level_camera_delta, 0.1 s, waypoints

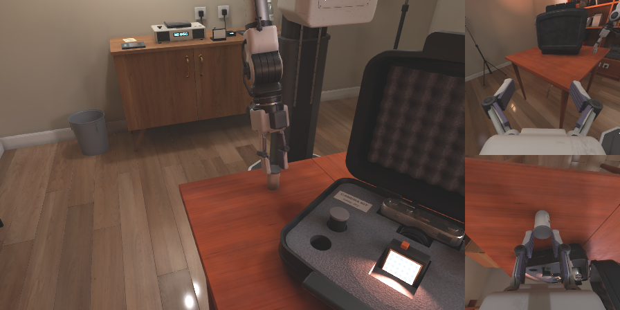R 93 414 633, 13 95 -28, 91 1 42, 33. L 805 294 993, -44 7 -90, -89 12 44, 96. Camera 480, -1 52 85, 100 1 0

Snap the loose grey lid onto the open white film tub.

R500508502501501500467 L499500498500500500500
